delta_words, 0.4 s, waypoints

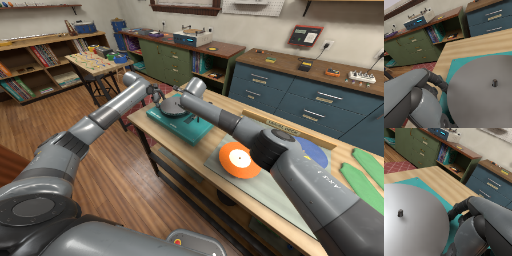R -5 450 597, -22 97 7, 37 2 93, 38, tips 14 8 123, 27 82 125, 6 44 73, -13 40 65. L -184 450 636, 24 97 -5, -10 -2 -99, 38, tips 16 -9 124, 27 -83 125, 6 -44 73, -13 -40 65. Base. Camera 516, 0 72 70, 100 0 0

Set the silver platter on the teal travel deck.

R right 9 up 19 near 2 tipaway 0 open 4t503498500i500503500m500500502r500500502 L left 8 up 19 away 1 tipaway 0 open 4t500503500i500498500m500500501r500500501 B500500500
